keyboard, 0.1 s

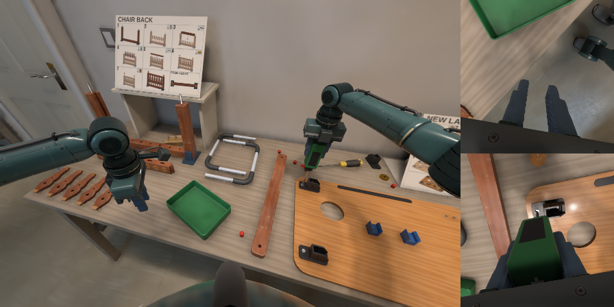R 296 405 484, 0 100 0, 97 0 -25, 42. L -229 404 281, 0 100 -1, 24 -1 -97, 23. Base. Head 0 40. Camera 593, 0 64 76, 100 0 0

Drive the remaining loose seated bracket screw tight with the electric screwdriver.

R> r1 x10
